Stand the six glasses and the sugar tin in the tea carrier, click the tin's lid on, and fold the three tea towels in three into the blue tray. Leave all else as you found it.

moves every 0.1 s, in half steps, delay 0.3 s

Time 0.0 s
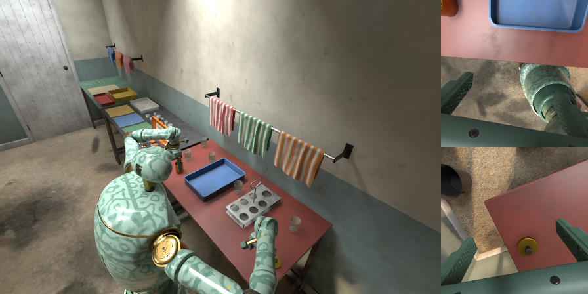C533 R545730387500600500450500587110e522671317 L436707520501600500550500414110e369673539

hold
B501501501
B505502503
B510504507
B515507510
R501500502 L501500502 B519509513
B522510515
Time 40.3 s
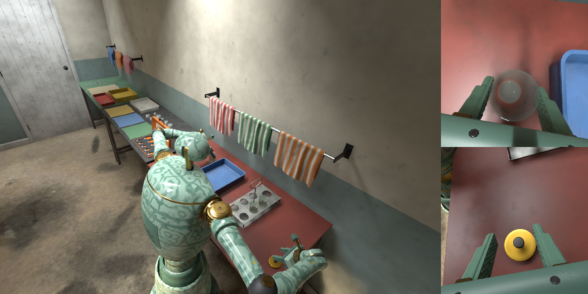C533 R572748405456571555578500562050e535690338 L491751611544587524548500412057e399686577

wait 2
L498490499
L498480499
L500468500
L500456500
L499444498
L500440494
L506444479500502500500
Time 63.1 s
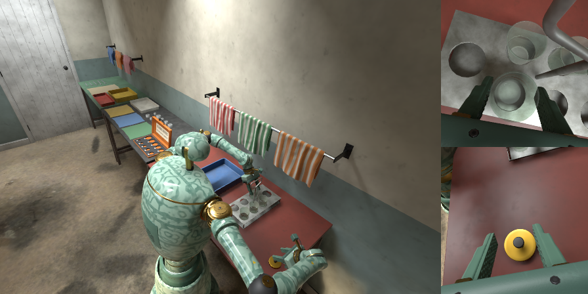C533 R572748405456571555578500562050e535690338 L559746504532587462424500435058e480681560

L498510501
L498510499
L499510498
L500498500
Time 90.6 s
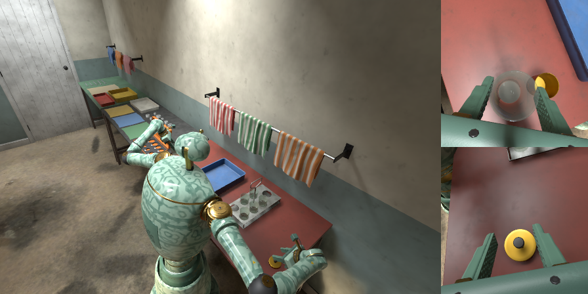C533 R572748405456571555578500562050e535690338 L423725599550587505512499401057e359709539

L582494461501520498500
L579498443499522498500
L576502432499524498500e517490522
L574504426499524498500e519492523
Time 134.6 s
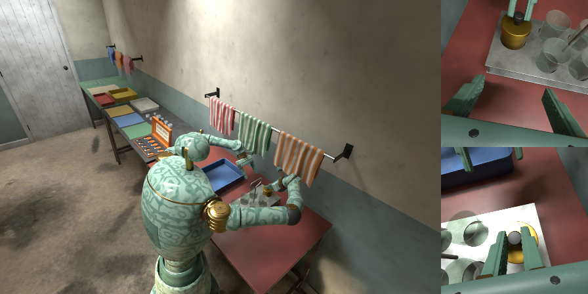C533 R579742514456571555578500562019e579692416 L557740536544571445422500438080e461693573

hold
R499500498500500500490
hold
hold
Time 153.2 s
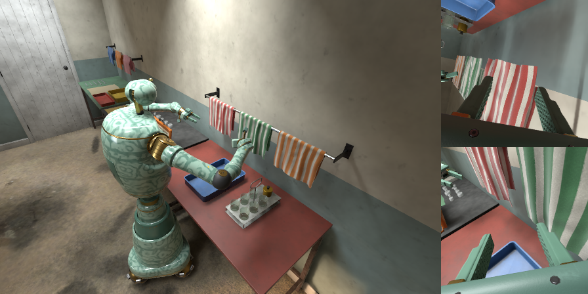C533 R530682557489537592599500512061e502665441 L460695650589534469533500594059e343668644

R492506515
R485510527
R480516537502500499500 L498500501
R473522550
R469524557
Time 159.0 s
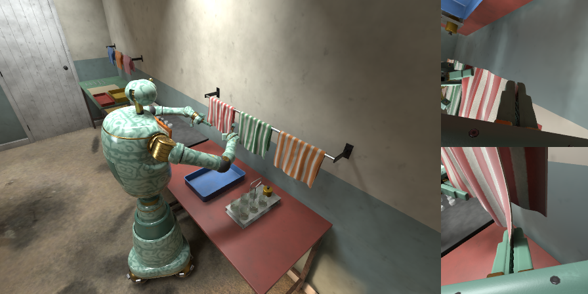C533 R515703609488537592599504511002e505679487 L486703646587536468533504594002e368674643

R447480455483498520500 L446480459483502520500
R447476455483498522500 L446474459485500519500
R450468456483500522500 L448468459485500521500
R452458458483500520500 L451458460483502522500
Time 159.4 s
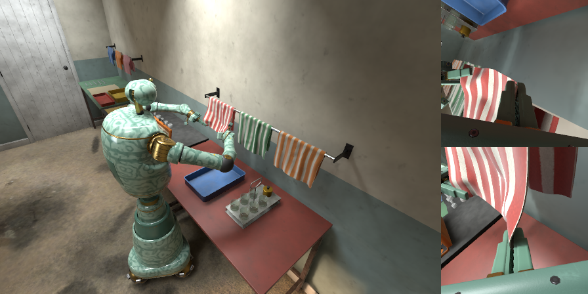C533 R506699601484543589598517510002e508672479 L476699638582544464531518593002e359667646

R455446459485498519500 L455446461483502520500
R458434462485498519500 L458434462485502519500
R458424462485498519500 L458424464485500519500
R460420462485500519500 L460418464485500519500
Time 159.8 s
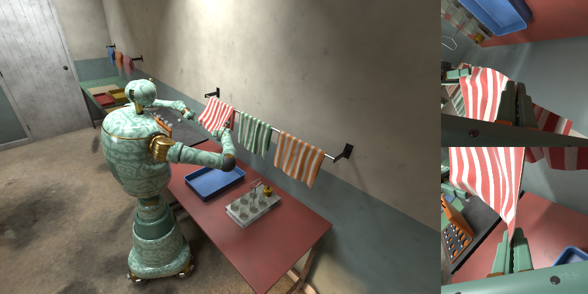C533 R495693592477551583594532507002e510665473 L465693630575551459528532591002e351659647

R460418462485500519500 L460418464484502517500
R460418464485498519500 L460418464484502517500
R460418464485498519500 L462418463485500519500
R465414466488498516500 L467414466486500517500
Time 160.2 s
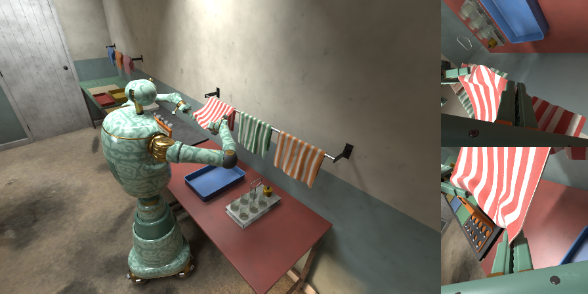C533 R487678584470556577589545502002e511657469 L456678622568556453522545586002e346651647

R473410471491498513500 L473410471489502514500
R481406477492500509500e502478501 L481406477492502509500e510462499
R486404481495500506500e497446503 L488404481
R490402486 L493402483499500502500
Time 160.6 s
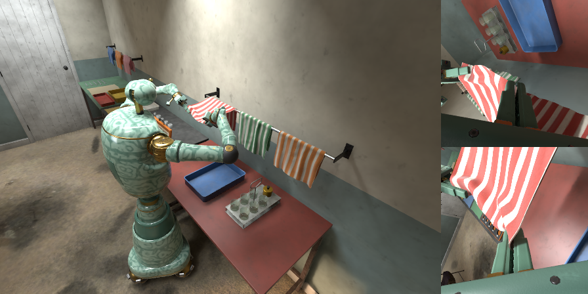C533 R479661576462559571583556497002e511648467 L448661615561559447516556581002e343645646

R494400487 L494400485
R494400487 L496400487
R497402488 L499400488
R495400489 L499400488
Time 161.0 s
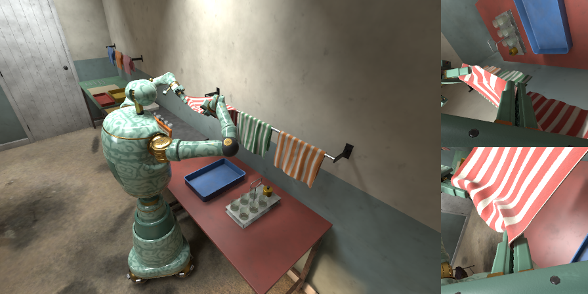C533 R476641572459560569580560495002e511638468 L445641611558560445514560579002e346637646

R494400487 L496402487
R494402487 L496402487499500498500
R496404487502500499500 L496402487
R494404487503500497500 L495404485503500495500e523444479
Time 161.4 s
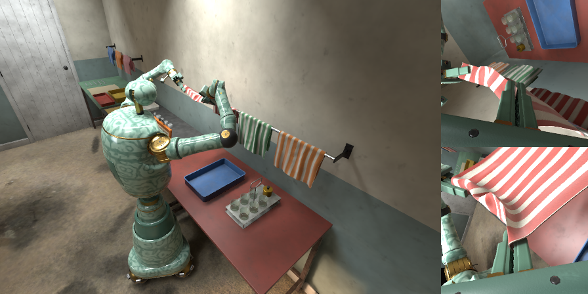C533 R475620569459560569580560496002e509627471 L444620608558560445513560579002e353628645

R494408485505500494500 L494406485505500494500e517442474
R491408484507500494500 L491408484504498493500
R491410484507502494500 L491410484504498493500
R491412484506502492500 L493412483506500492500
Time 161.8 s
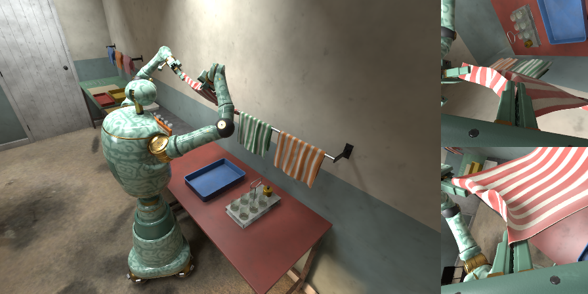C533 R474599566459560569581559496002e505616475 L443599605558560445515559579002e359617641

R491412484506500492500 L493412483506500492500
R491410484507500494500 L492410481506500492500
R491412484507500494500 L493412483506500492500
R494422485507500494500 L494422485506498492500
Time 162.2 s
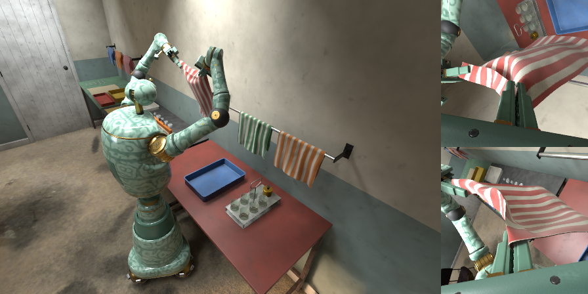C533 R472580563463559572584555498002e498604477 L441580602561559447517555582002e363605635

R494434487505500494500 L494434487504498493500
R496452493505502494500 L495452491505500494500
R497470497 L498470494
R498486499 L499486498
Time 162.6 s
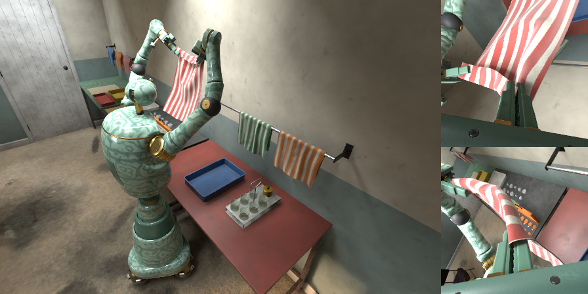C533 R470562559465557574586551501002e488593480 L439562598564558450520551584002e367593624

hold
hold
hold
hold
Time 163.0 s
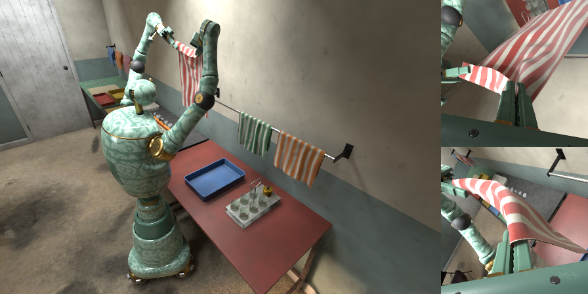C533 R470555558467557575587549501002e483588482 L439555597566557451521549585002e369588618

hold
hold
hold
hold
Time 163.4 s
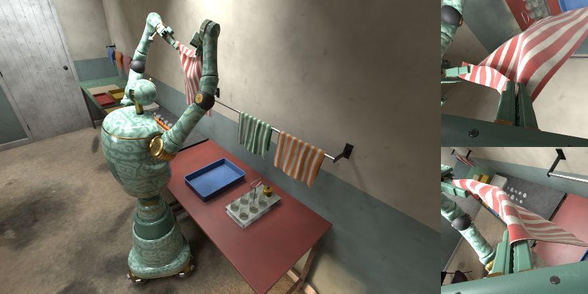C533 R470555558467557575587549501002e483588482 L439555597566557451521549585002e369588618

hold
hold
hold
hold
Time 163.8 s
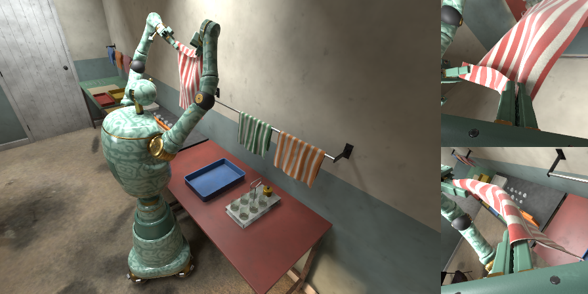C533 R470555558467557575587549501002e483588482 L439555597566557451521549585002e369588618

hold
hold
hold
hold
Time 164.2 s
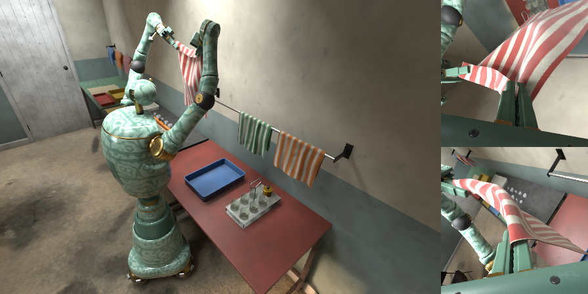C533 R470555558467557575587549501002e483588482 L439555597566557451521549585002e369588618

hold
hold
hold
hold
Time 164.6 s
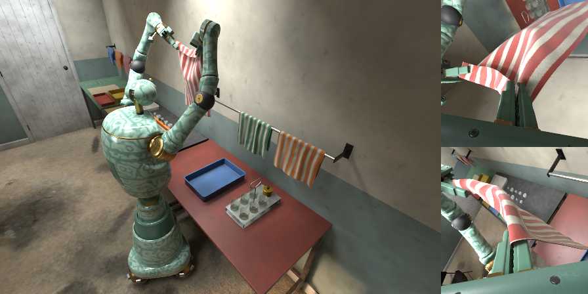C533 R470555558467557575587549501002e483588482 L439555597566557451521549585002e369588618

hold
hold
hold
hold
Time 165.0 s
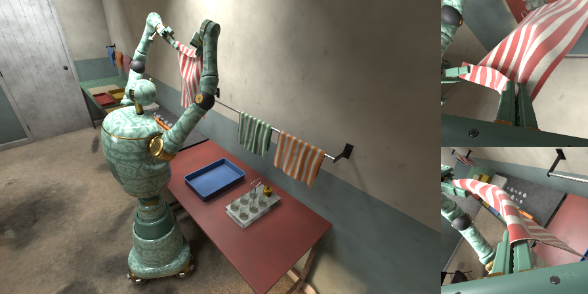C533 R470555558467557575587549501002e483588482 L439555597566557451521549585002e369588618

hold
hold
hold
hold
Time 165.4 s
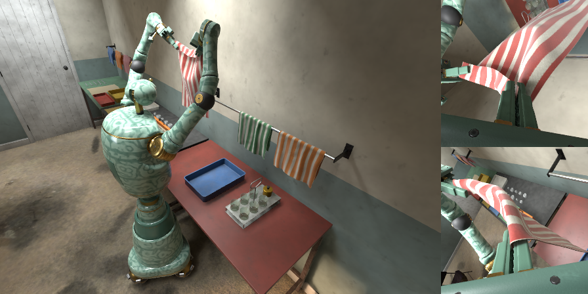C533 R470555558467557575587549501002e483588482 L439555597566557451521549585002e369588618

hold
hold
hold
hold
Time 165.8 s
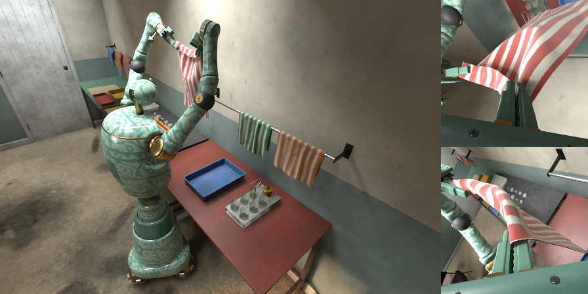C533 R470555558467557575587549501002e483588482 L439555597566557451521549585002e369588618

hold
hold
hold
hold
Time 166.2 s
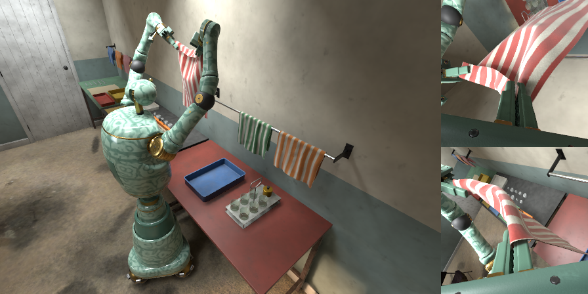C533 R470555558467557575587549501002e483588482 L439555597566557451521549585002e369588618

hold
hold
hold
hold
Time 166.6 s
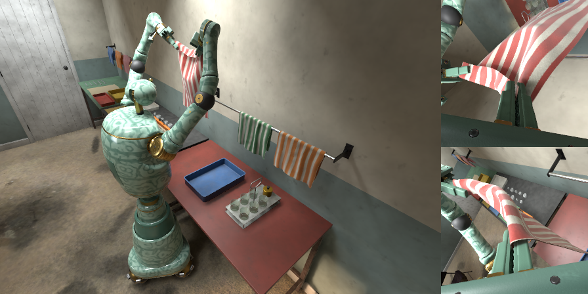C533 R470555558467557575587549501002e483588482 L439555597566557451521549585002e369588618

B500499501
B499495505
B498488512
B496481519
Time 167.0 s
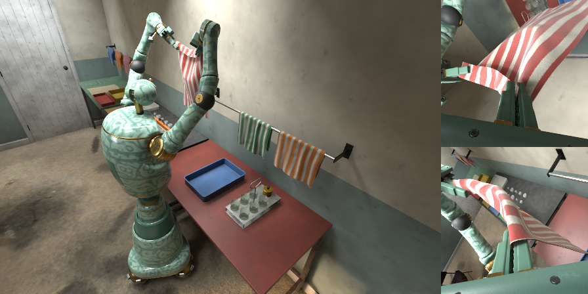C533 R470555558467557575587549501002e483588482 L439555597566557451521549585002e369588618

B495473526
B494466532
B494460538
B493456542
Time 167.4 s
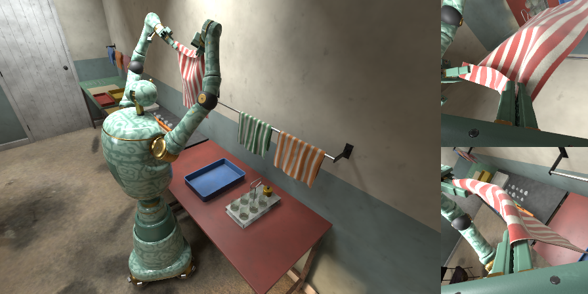C533 R470555557464557574587549505002e486588481 L438555594568557453518549585002e368588614

B493453545
B492451547
B492450548
B492451547
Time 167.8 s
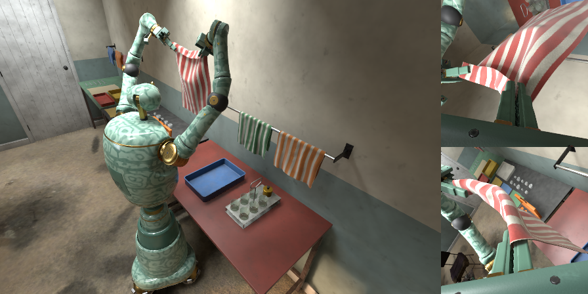C533 R474555551456557569586549515002e497588478 L438555584573557461508549587002e366588597

B493453545
B493457542
B494461537
B495466532
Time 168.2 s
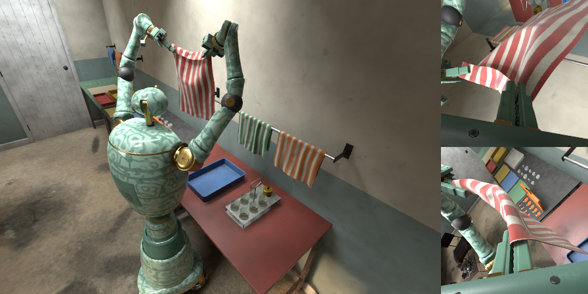C533 R479555544447557563583549527002e512588475 L438555572577557472496549587002e366588575

B495473526
B496480519
B498488511
hold
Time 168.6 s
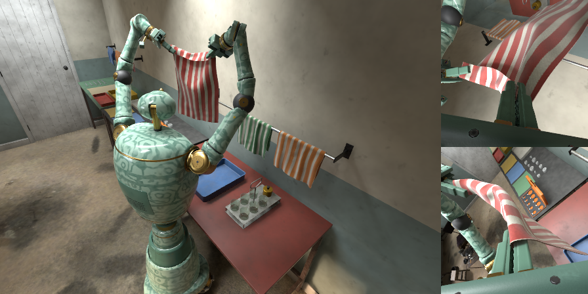C533 R484555540440557557580549535002e525588475 L441555564580557480486549586002e368588558

L497500503
hold
hold
hold
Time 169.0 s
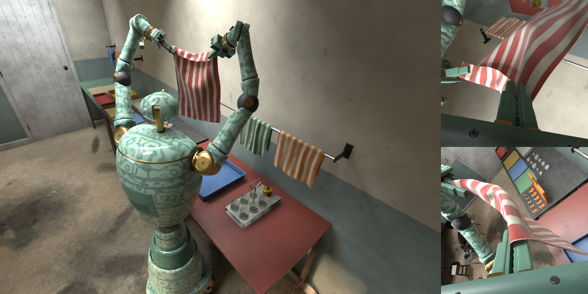C533 R485555539439557555579549537002e529588475 L441555561580557483484549586002e369588552

hold
hold
hold
hold
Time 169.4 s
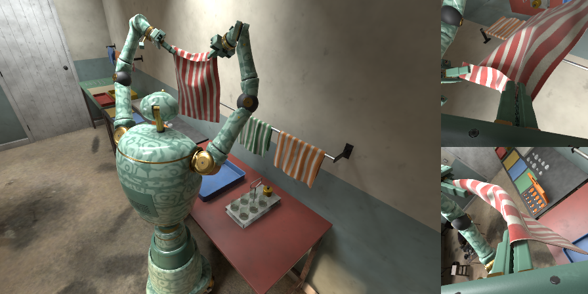C533 R485555539439557555579549537002e529588475 L441555561580557482484549586002e369588552

hold
hold
hold
hold
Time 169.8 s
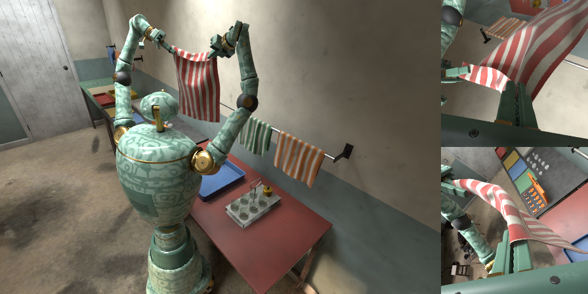C533 R485555539439557555579549537002e529588475 L441555562580557482484549586002e369588552

hold
hold
hold
hold
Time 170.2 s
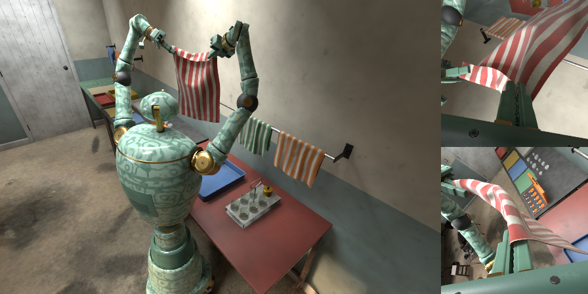C533 R485555539439557555579549537002e529588475 L441555562580557482484549586002e369588552

hold
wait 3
R502504501 L501504498500496500500
R505512503498500499500 L503512497498492501500
R508522506496502499500 L507522496496486501500
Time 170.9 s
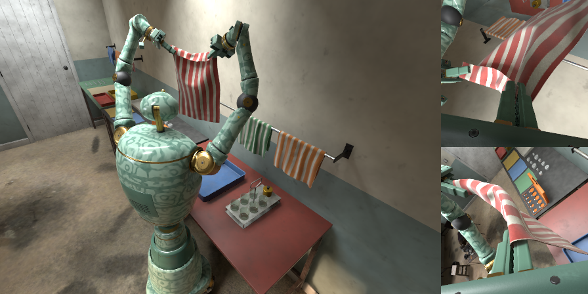C533 R485555539439557555579549537002e529588475 L441555562580557482484549586002e369588552

R514532511494502500500 L508530493494478502500
R519540513491502498500 L510540491493472504500
R521546515491504496500 L512546490492468502500
R522550517491504496500 L514548490492466502500
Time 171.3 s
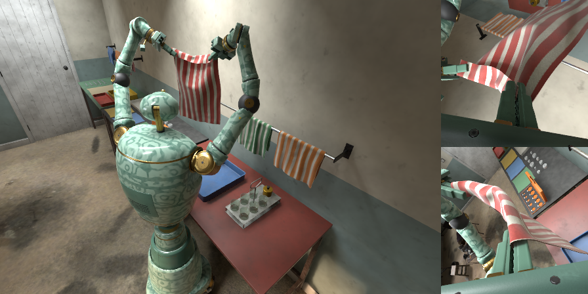C533 R487559540440558554579549536002e531589475 L442559561581557488477550583002e366590554

R520550519491504498500 L514548490491466505500
R522550517491504498500 L512550490491466505500
R522550517491504496500 L512550490490466503500
R522548517491502496500 L512550490490466503500
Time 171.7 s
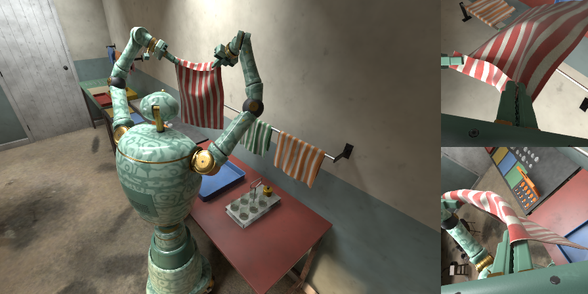C533 R491569544442563552581550530002e536594476 L445568559581559504457554572002e359595557

R520550517489502497500 L512550490491466505500
R520552519491500496500 L512552490492466507500
R523556520490498495500 L513556488490466507500
R521560523491494490500 L517560487490466507500
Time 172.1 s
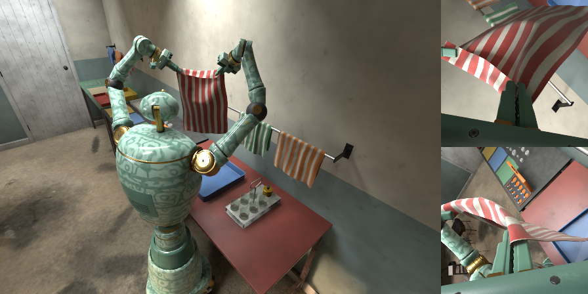C533 R495579548444567549583551525002e540598477 L448579557576561520440557556002e355596557

R518566526490490486500 L519564488488466510500
R517570528489484484500 L519568488489468512500
R517572530491482482500 L521572487487468512500
R517572530491482482500 L523574487487470512500
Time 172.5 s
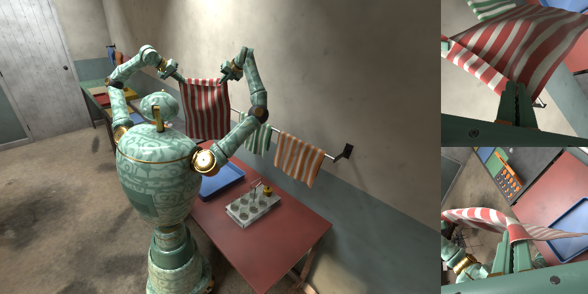C533 R500592553447573542585548524002e543603479 L451592555567567533425557534002e356595556

R517572530491482482500 L523572485487470512500e540482493
R517570528491482482500 L521570486486468510500
R515568529492482481500 L521568486486468510500
R510564528494480481500 L519564486486470508500
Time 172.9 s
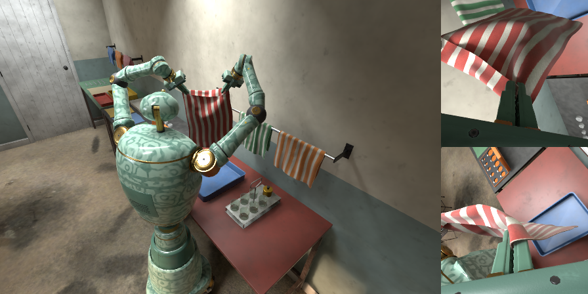C533 R504607560452582530586539532002e542606485 L456607553552576540415552511002e363592555

R506562527494480479500 L519560486486470508500
R502556527496480478500 L519558486484470509500
R497552526498478480500 L519556486481470508500
R497552526498478480500 L519554486483470505500
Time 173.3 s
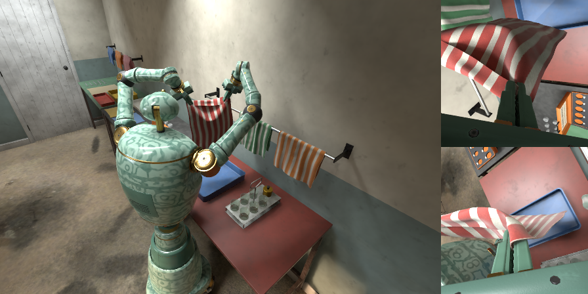C533 R507622566460590519586530542002e538608492 L461622550537583542412546485002e373589554

R500552527498478480500 L519552486483470507500
R499546523499480482500 L517546487485474506500
R499538519499484484500 L516538489487478504500
R498526513499490490500 L510526491490484503500
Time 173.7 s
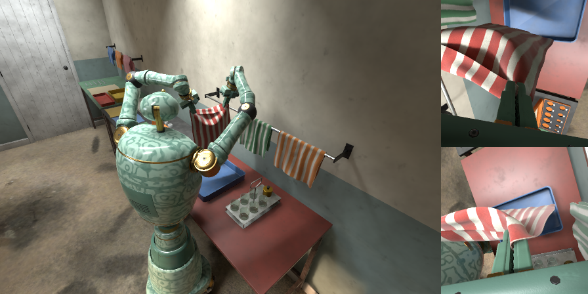C533 R507634572471595511582518555002e533609498 L465634547523590538416538461002e384590555

R498516507498494494500 L505518494494490502500
R499508502499496496500
hold
L499498498
